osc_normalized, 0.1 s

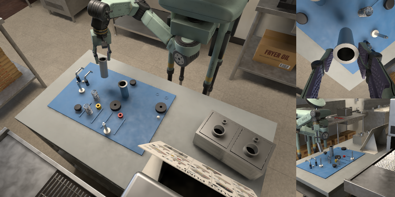R 517 -332 1104, 14 -11 -98, 76 -62 18, 48. Base. Camera 1031 275 1774, -49 -33 -81, -50 86 -5

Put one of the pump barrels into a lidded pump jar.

[0.031, 0.119, 0.041, 0.033, -0.050, -0.093, 0.36, 0.000, 0.000, 0.000]
